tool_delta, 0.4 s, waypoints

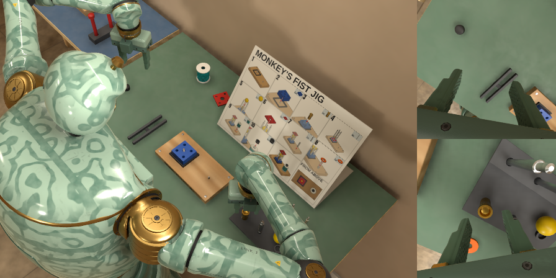R 113 1083 506, -1 100 -1, 100 1 -6, 43. L -221 959 946, 0 100 0, 95 0 -32, 66. Base. Camera 1158, 0 83 56, 100 -1 0

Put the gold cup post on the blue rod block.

R505500538500501500500 L500500500500500500500 B500500500
